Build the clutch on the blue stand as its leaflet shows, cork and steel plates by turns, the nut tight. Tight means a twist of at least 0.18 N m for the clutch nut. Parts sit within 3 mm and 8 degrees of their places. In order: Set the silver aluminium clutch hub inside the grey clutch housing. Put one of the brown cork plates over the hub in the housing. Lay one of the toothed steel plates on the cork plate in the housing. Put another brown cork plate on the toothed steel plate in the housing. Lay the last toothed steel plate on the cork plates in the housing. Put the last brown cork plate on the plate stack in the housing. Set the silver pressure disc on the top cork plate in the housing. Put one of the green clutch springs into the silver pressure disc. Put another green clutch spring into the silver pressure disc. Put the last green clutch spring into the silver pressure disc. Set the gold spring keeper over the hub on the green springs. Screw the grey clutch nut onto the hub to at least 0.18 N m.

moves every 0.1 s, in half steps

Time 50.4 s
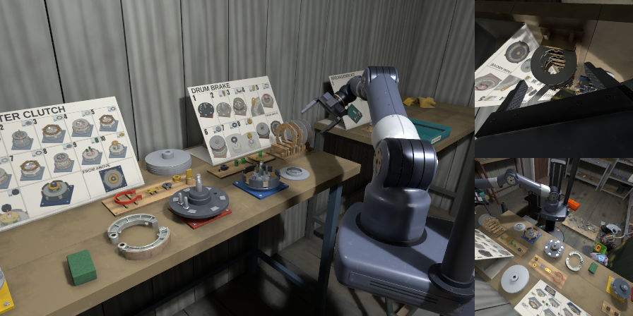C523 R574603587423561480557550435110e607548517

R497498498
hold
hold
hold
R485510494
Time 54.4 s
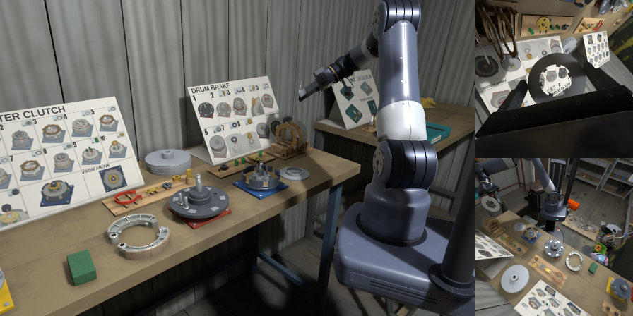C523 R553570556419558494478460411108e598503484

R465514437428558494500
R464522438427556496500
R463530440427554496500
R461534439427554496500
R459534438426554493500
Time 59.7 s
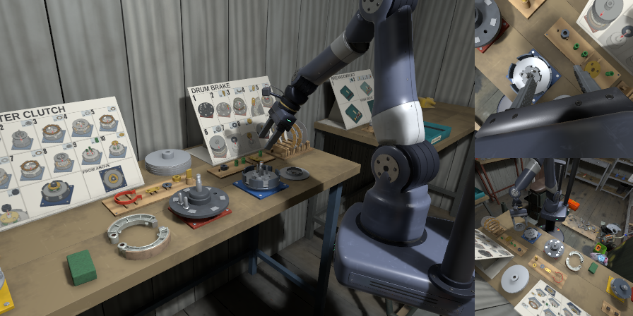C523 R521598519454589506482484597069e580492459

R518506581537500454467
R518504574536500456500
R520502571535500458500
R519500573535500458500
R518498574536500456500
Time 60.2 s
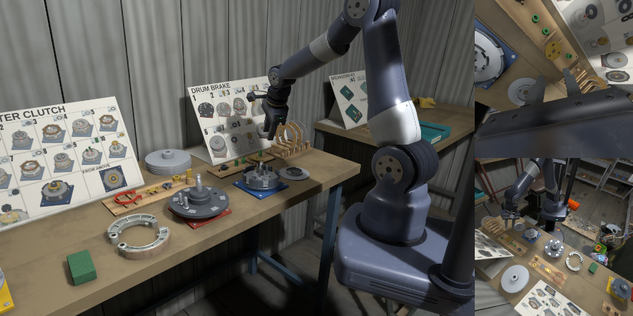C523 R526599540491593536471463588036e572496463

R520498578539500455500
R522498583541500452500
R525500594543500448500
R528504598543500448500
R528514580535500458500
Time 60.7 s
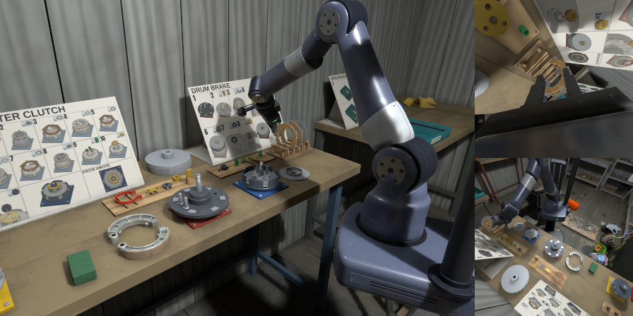C523 R532598564528569567451451572036e559506474

R525520558527500469500
R516514529514500483500
R507508508
R503500499501500498500
hold
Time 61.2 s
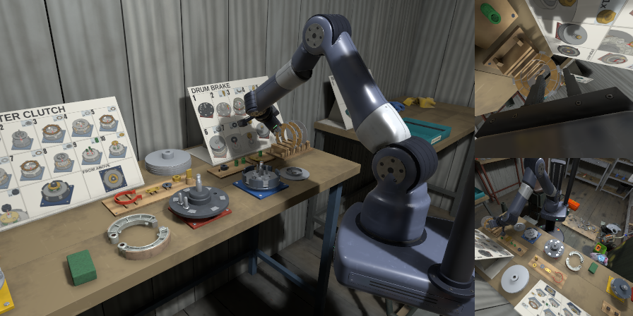C523 R535601572537556574444450566036e554512480

hold
hold
R504500497
hold
R503500499
R503500499
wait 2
R508508514
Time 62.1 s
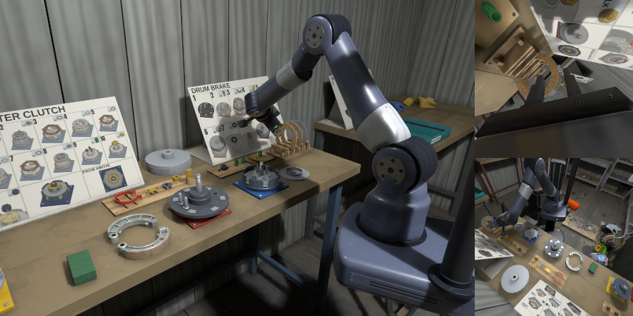C523 R536601572537556574444450566036e554512480

R515518527
R516520532499498502500
R513518526
R512514520
R509510517
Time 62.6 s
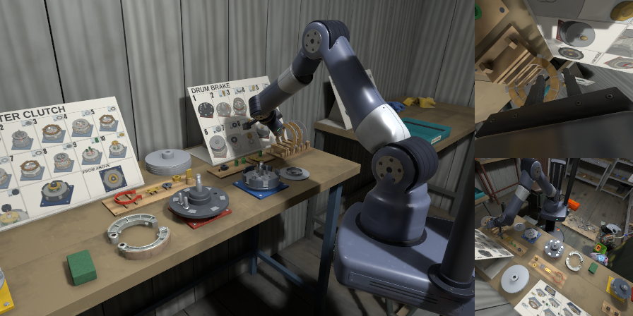C523 R539606578536556574443450566036e555516485

hold
R503502502
hold
R501498498502500501464
hold
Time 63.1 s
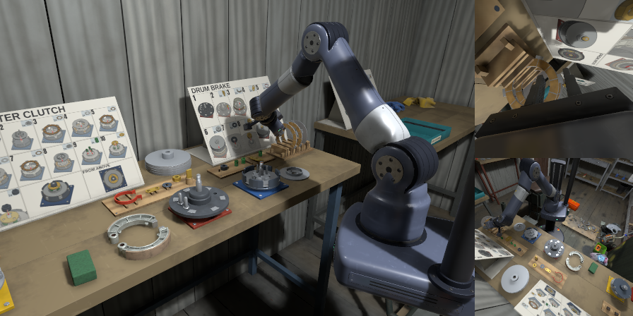C523 R540607580536556575443450565035e555516486

R501498498500500500500
hold
hold
hold
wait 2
R503474499
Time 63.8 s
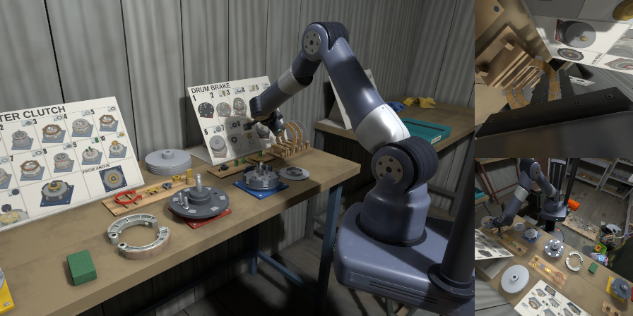C523 R540607580536556574443450565022e555516486

R502446497
R497428485497500505500
R490432465490500510500
R479462431476500526500
R468494402463500541500
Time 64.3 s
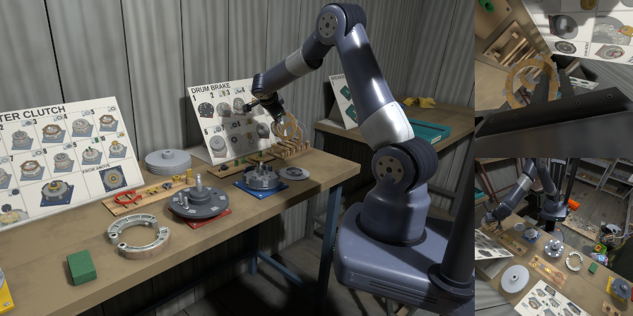C523 R536593569528569567450450571022e561506476

R465510398457500547500
R465512403456500549500
R468510411457500547500
R469508416458500545500
R468506418457500547500
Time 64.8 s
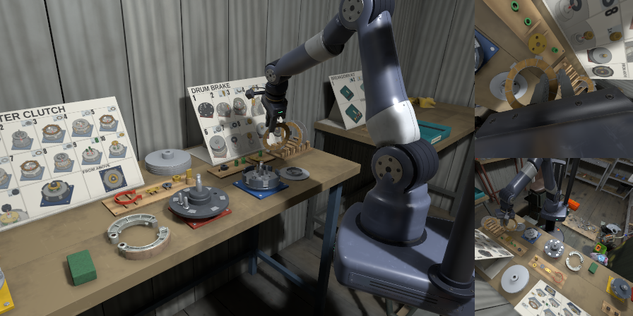C523 R527596545492593536470464588022e572497465

R468506418458498545500
R467508415457498547500
R467512412457500547500
R466520410457500547500
R468528411457500547500
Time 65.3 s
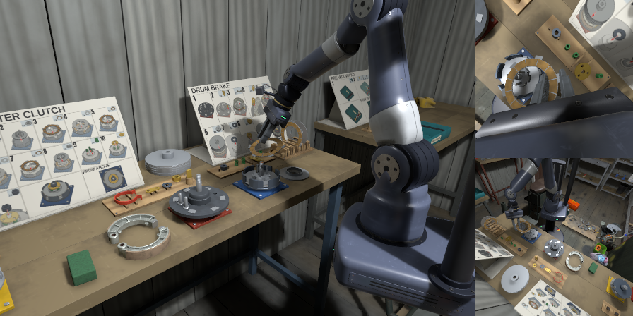C523 R518600522452588501480488597022e578494463

R476534429464500539500
R484536454474500529500
R492524477487500515500
hold
hold
hold
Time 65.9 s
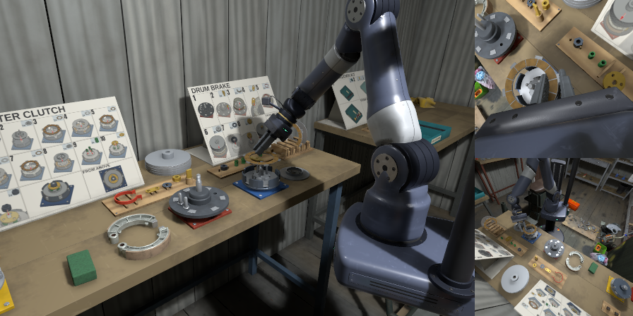C523 R515605513437577488481500598022e577497470

R501522494509500505500
R501542489516500509500
R502546492512502507500
R504542497
R503536499
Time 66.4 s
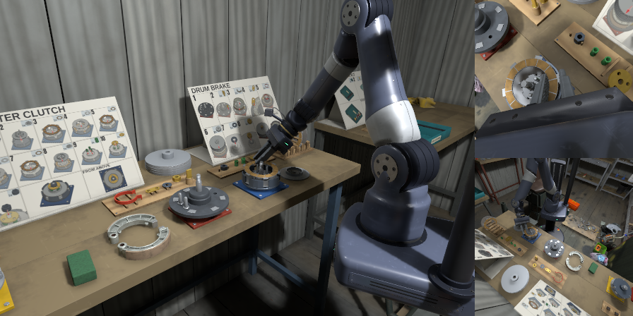C523 R515615512434575494482491598022e574500474

R501526498
R500514500
hold
hold
R503500499500500500510
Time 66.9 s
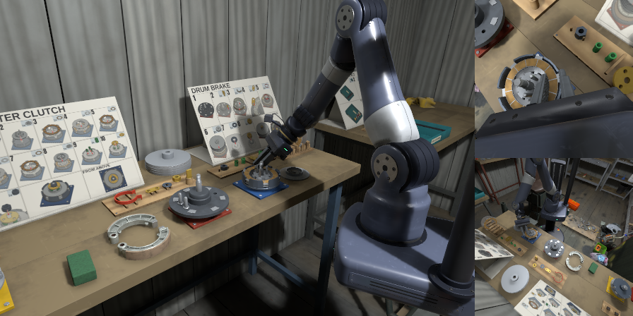C523 R515618512434575494482491598022e573502476

R503500499500500500505
hold
R500498500
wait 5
R500498500
hold
hold
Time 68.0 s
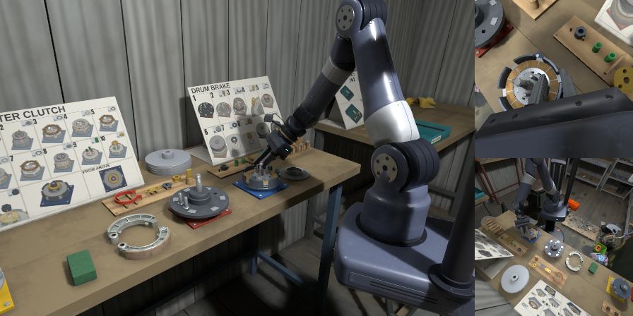C523 R515618512434575494481491598027e573502476

hold
R500470500
R503440504502498501540
R518428517512488502540
R537434537525478505540
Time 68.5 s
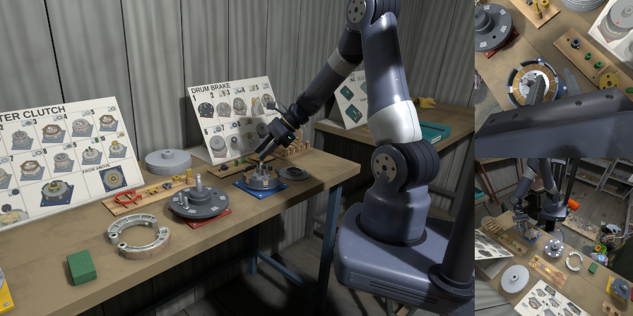C523 R518606515433574495476485596042e577497470

R560448561542462510540
R574464576558448512540
R575474579564440513540
R569478573567436512540
R563480567569436511537
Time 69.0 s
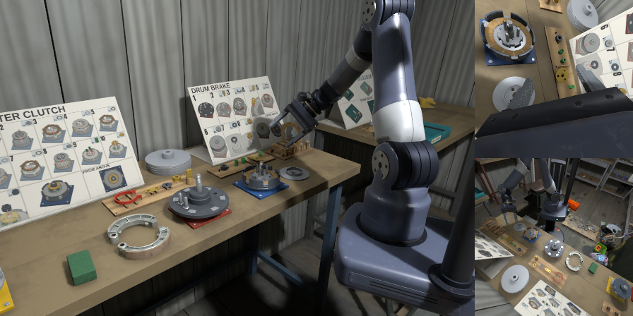C523 R535598532428569498443442559082e587498474

R561480562572436511500
R557482557570438510500
R554482555570440507500
R552482554571438508500
R551484552571438508500
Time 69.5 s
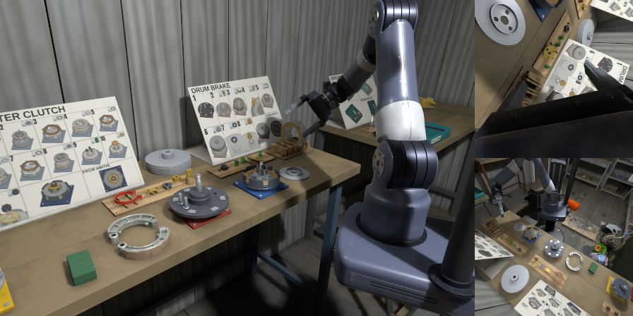C523 R552593549423564498440427466110e595503483

R551486552571440508500
R547488551571440508500
R545492555573438509500
R542500556571438508500
R538506558570440507500
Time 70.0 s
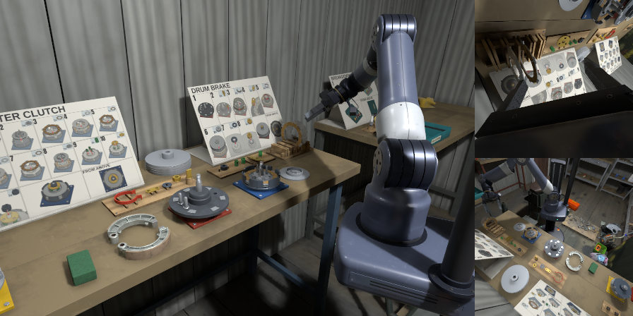C523 R565591564421561494484470406110e602511494

R535510561571440508500
R532518566571440508500
R529524567570440510500
R515530559569440509500
R501534544561442509500
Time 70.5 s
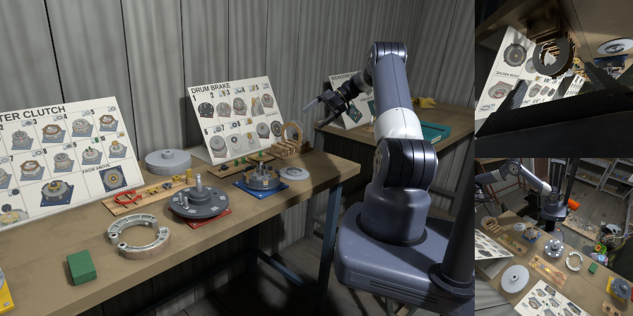C523 R572597581422561488539533414110e606530508

R484534521548448509500
R474532501532460509500
R480518495516478504500
hold
R499498497
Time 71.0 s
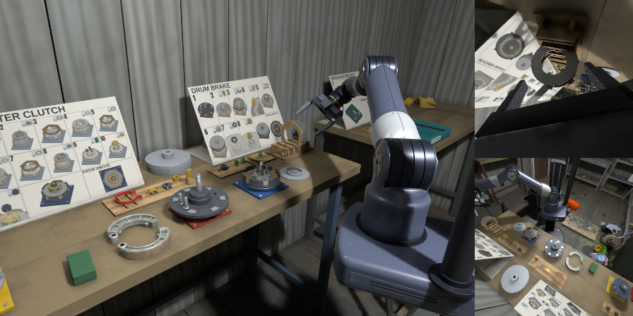C523 R568603583423561480557550434110e604540514

hold
R497500498
R485510494
R472520489501502498500
R467526489
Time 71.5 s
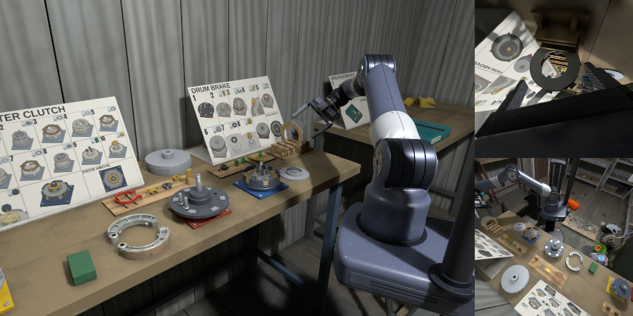C523 R565605582423562481556550434110e602539514

R472526493
R479524500
R486520504
R492520507
R493516505
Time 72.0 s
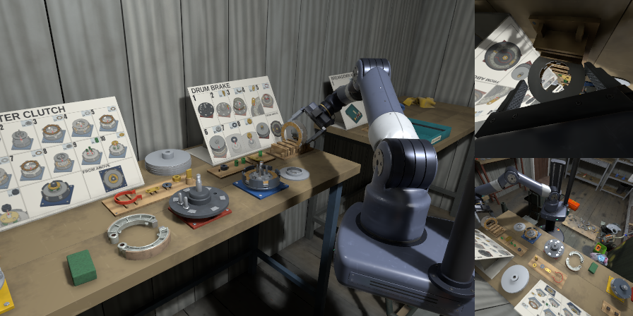C523 R559613583424562481556549434110e600542516

R496510503
hold
hold
R499498497500500500460
R499498497500500500460
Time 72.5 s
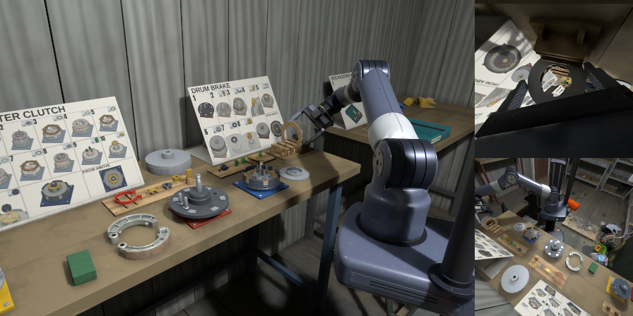C523 R559613583424562481556549434108e599543516

R499498497500500500490
R498498499500500500490
R498498499500500500490
hold
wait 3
R498468499
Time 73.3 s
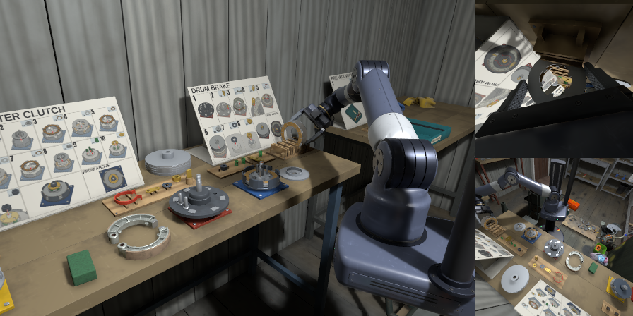C523 R559613583424562481557549434108e599543516

R499436497
R499416497
R500412496
R496410491500500500500
R491410479497504498500
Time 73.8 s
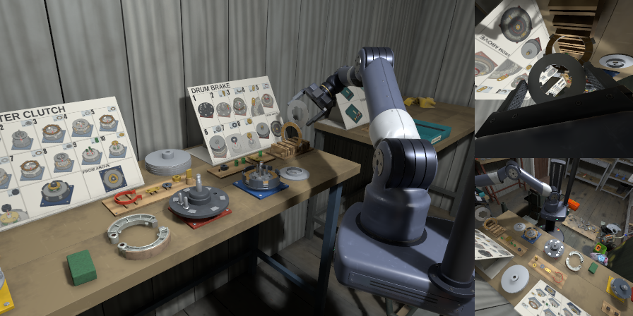C523 R558591582424562482556549433108e599534512

R482412462477524496500
R473412446458546493500
R467426436445556492500
R467440433438560493500
R467460436433560492500
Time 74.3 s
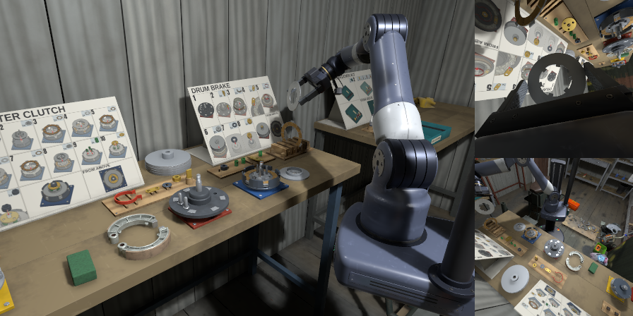C523 R551571567421561490518507402108e596511494

R467476436432558494500
R468494438432556494500
R471504438430556495500
R470516439428556494500
R472524440430556495500
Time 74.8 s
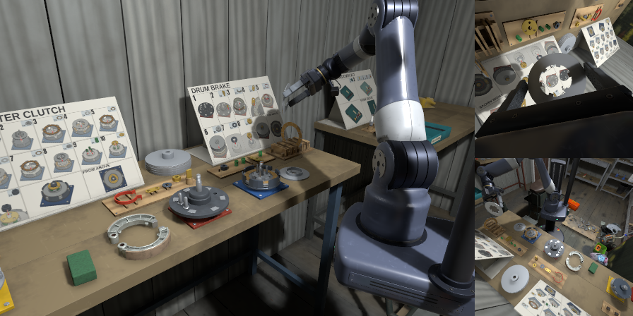C523 R543571552420559494471452417108e593500479

R472530440428556494500
R472532440428554494500
R472534440428554494500
R472532439428554494500
R471532438427554491500
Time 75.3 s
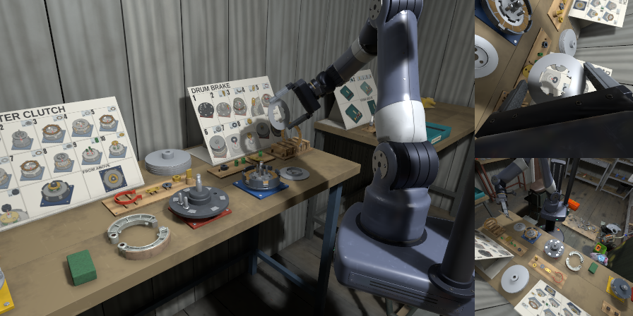C523 R534581535420560496440420496108e590496470

R471534438427554491500
R470536435428554489500
R470538431428554489500
R466540426429554488500
R465542423428554485500
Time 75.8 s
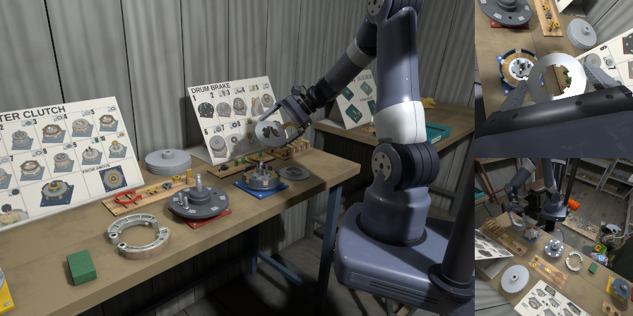C523 R525592516424565494452450572108e586493464

R463546415429552483500
R461550414432548482500
R473548434445538483500
R484544459459528486500
R494526483479514493500
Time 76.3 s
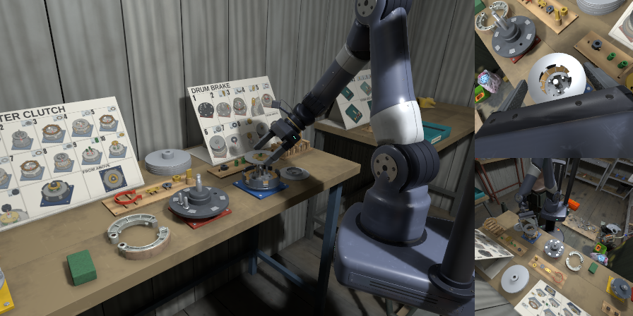C523 R517605499430570486480499598108e580494463

hold
hold
R503498499500500500500
hold
R502502501
R501520503497504501500
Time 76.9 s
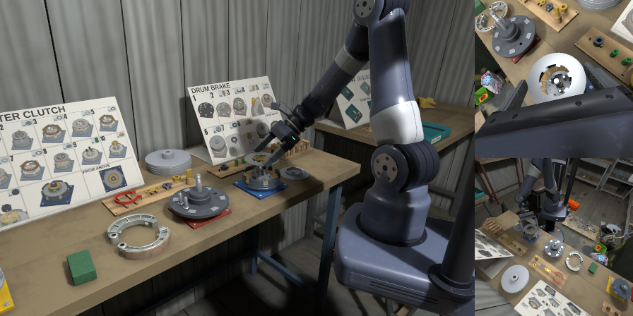C523 R517606500430570486481500598108e579494464

R501540503496510503500
R502544501
R502536501
R500528500
R501522498
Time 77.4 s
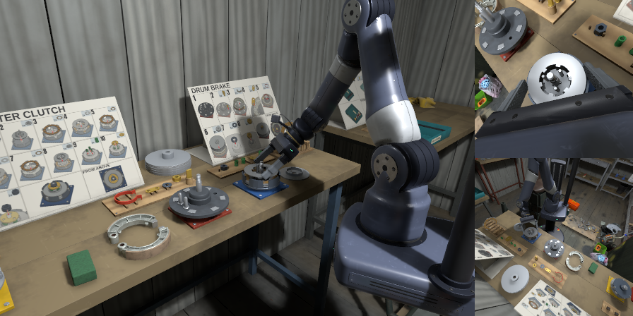C523 R517615500429570488485502599108e575499472

R501514498
hold
hold
hold
R502498501500500500510
hold
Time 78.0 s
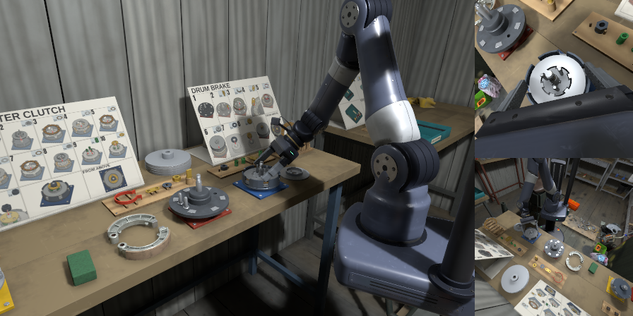C523 R517617500429570488485502599110e575500474

hold
R501500498
hold
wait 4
R500470500
R500442500
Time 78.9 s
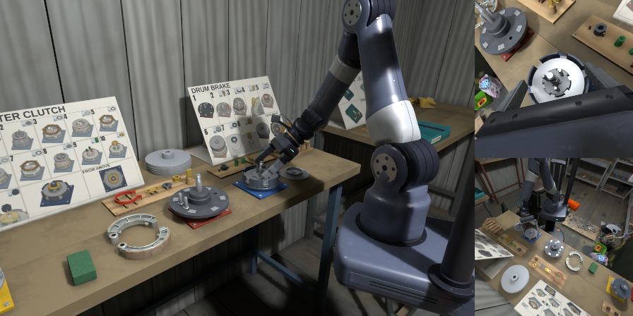C523 R517613500429570488485502599110e576499472

R502422505
R505422519502500497460
R514444549513500480460
R523468582528500463460
R527488600537500454460
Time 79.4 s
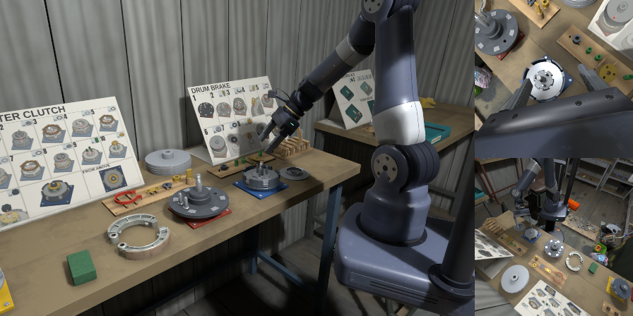C523 R521598513443582499484491598085e582492459

R530500602538500453460
R528506594538500453460
R527504586537500454465
R525502583536500456500
R525502578536500456500
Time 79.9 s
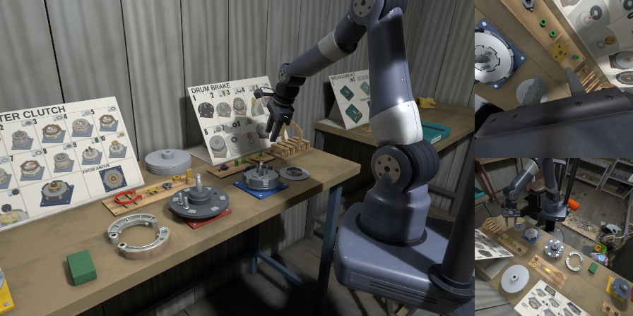C523 R528599537481594529475467591040e577494462

R525502578536500456500
R525498578536500456500
R526496584538500453500
R528496589541500452500
R532500598542500450500
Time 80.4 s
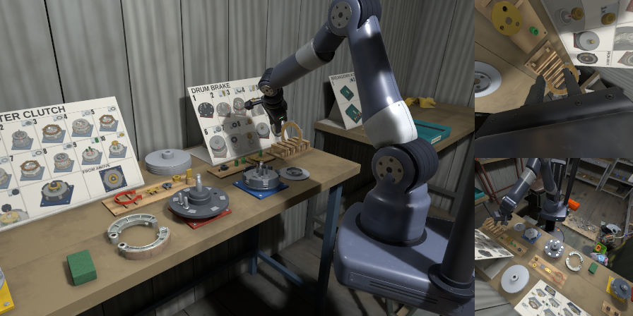C523 R535598560518579559458452577036e567500470

R535506600542500450500
R531514584535500458500
R526520560524500470500
R517514530513500485500
R509508509
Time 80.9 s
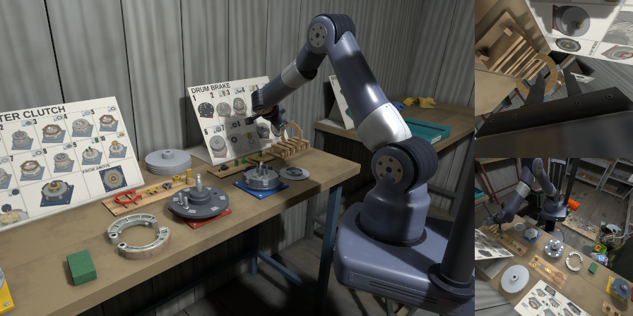C523 R542601577537556574444449566036e558512482

hold
hold
hold
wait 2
R504500497
hold
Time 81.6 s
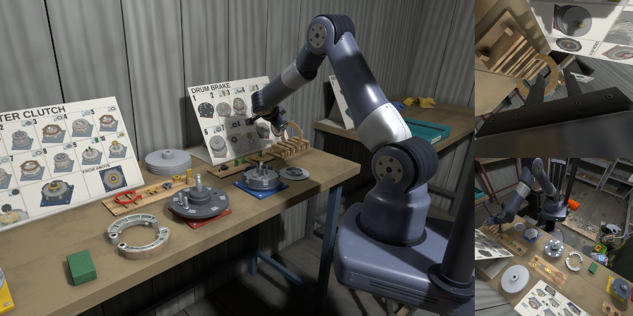C523 R542601577537555574444450566036e557512482

hold
hold
R507508513498498499500
R512518527
R515522531499498502500
R513518526
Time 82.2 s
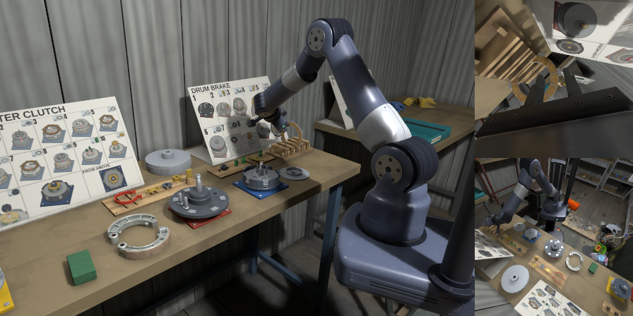C523 R543604581537556574443450566036e558515486

R511512522
R511512518
hold
R502500501
hold
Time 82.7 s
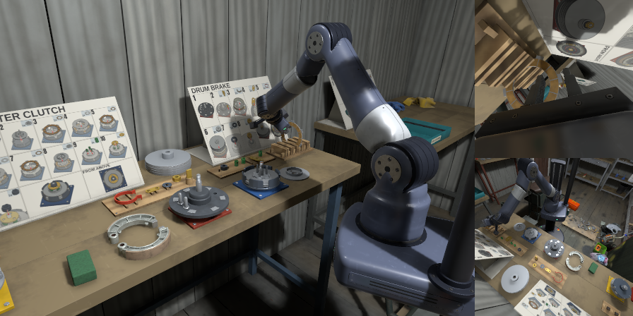C523 R546607585536556574443450565036e558517489

R500498500500500500464
hold
hold
hold
hold
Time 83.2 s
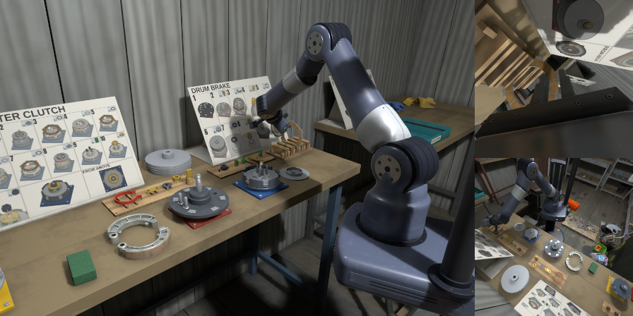C523 R545607585536556574443450565022e558517489

hold
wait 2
R503472499
R502444497
R496428482497500505500
R487432463490500510500
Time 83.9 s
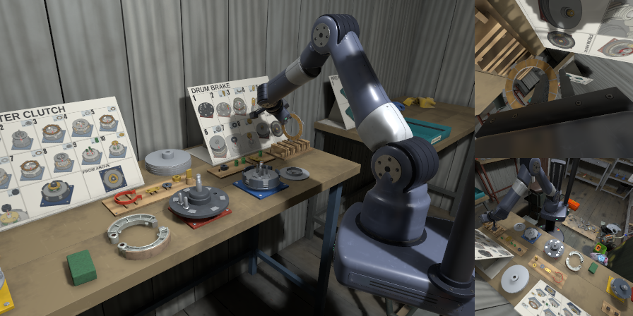C523 R545596583535558573444450566022e561512484

R473462430476500526500
R462496401464500539500
R459510390458500545500
R459512397457500547500
R460510404456500549500
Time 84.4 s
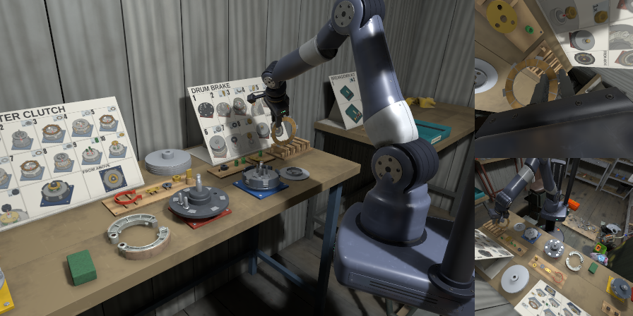C523 R534595558508586550462457582022e569500470

R461508407457500547500
R460506409457500547500
R461506409457500547500
R461508407456500549500
R460512404456498549500
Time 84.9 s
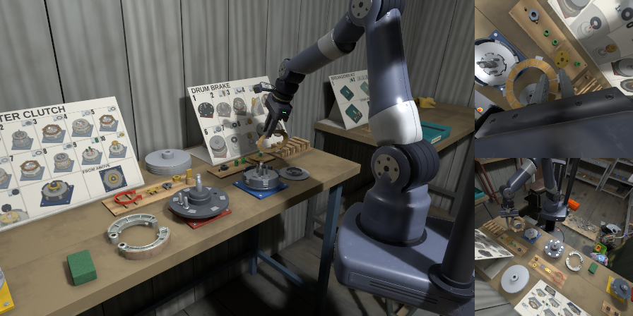C523 R523597533467593514477478595022e577495464

R459520401457498547500
R459528401457500547500
R467536424465500538500
R481536453475500527500
R490524476487500515500
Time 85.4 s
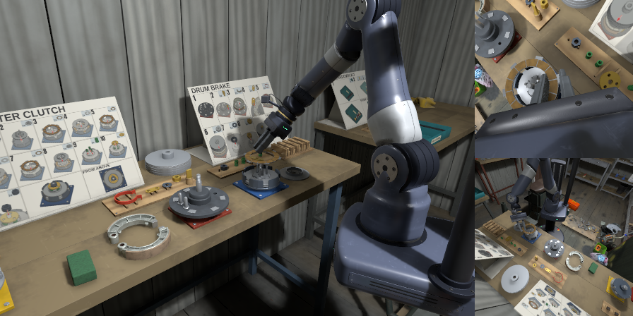C523 R515605514438577488481499598022e577497469

R498508492
hold
hold
R502522492503500504500
R502544488505502507500
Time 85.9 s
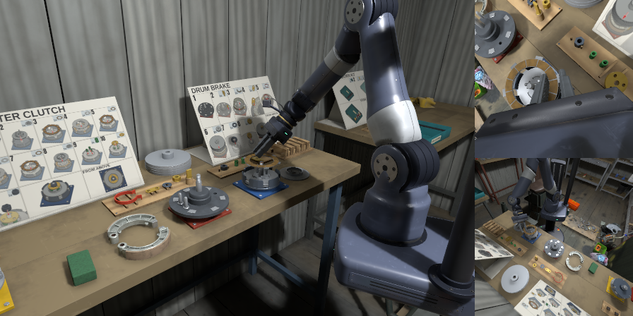C523 R515609512436576489480498598022e576498471

R502548492504502505500
R504540497
R503530499
R501524498
R501514498
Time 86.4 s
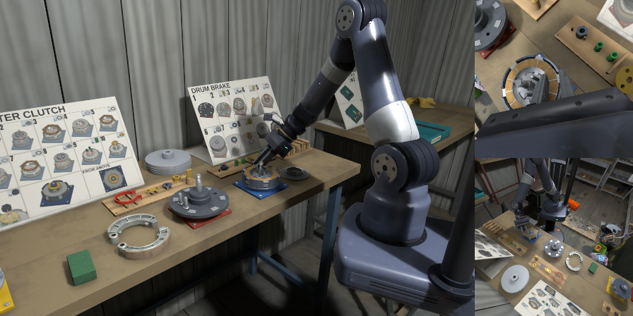C523 R515618512435575490481496598022e573502477

hold
hold
R503498499500500500510
R503498499500500500505
hold
hold
